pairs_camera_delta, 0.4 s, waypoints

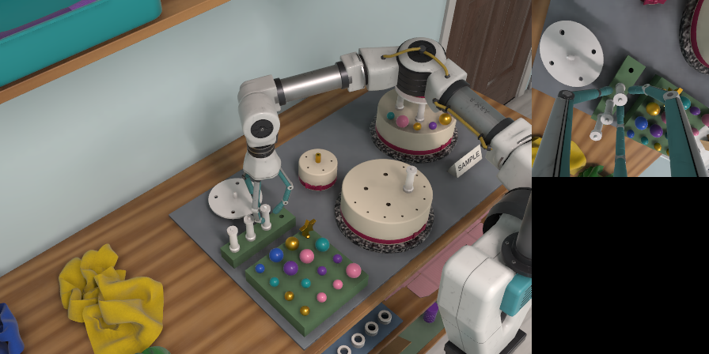R -1 84 1410, 5 70 71, 67 51 -55, 35, tips 0 -24 200, 21 12 200, -21 12 199. Camera 1158, -4 -70 -71

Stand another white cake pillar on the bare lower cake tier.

position x=+2 y=+25 z=+24 rotation rx=+0.0 ry=+0.0 rz=+0.0 grip=-13 thumb thumb_x=+0 thumb_y=+5 thumb_z=-1 index index_x=-7 index_y=-4 index_z=-1 middle middle_x=+7 middle_y=-3 middle_z=-1
